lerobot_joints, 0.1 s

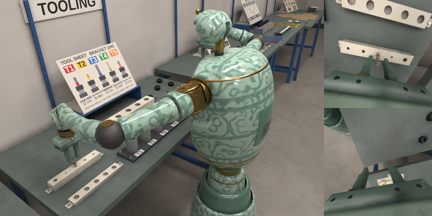R joints 115 89 -85 113 -134 139 -114, 371 -459 1068, 1 1 -100, 100 -4 1, 54. L joints 80 73 -76 83 116 -102 41, 482 515 898, 1 0 -100, 1 100 0, 30. Torso joints 289. Base. Camera -358 976 1602, 53 -69 -48, -80 -59 -4
{"right_j1.pos": 115.0, "right_j2.pos": 88.8, "right_j3.pos": -85.0, "right_j4.pos": 113.3, "right_j5.pos": -134.1, "right_j6.pos": 138.7, "right_j7.pos": -114.4, "right_grip.pos": 50, "left_j1.pos": 79.8, "left_j2.pos": 72.9, "left_j3.pos": -75.6, "left_j4.pos": 82.7, "left_j5.pos": 116.3, "left_j6.pos": -102.0, "left_j7.pos": 40.7, "left_grip.pos": 27, "t1.pos": 288.8, "forward.pos": 0.0, "left.pos": 0.0, "turn_left.pos": 0.0}

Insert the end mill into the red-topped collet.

{"right_j1.pos": 115.0, "right_j2.pos": 88.8, "right_j3.pos": -85.0, "right_j4.pos": 113.3, "right_j5.pos": -134.1, "right_j6.pos": 138.7, "right_j7.pos": -114.4, "right_grip.pos": 50, "left_j1.pos": 79.6, "left_j2.pos": 73.0, "left_j3.pos": -75.4, "left_j4.pos": 82.6, "left_j5.pos": 116.5, "left_j6.pos": -101.5, "left_j7.pos": 40.2, "left_grip.pos": 0, "t1.pos": 288.7, "forward.pos": 0.0, "left.pos": 0.0, "turn_left.pos": 0.0}
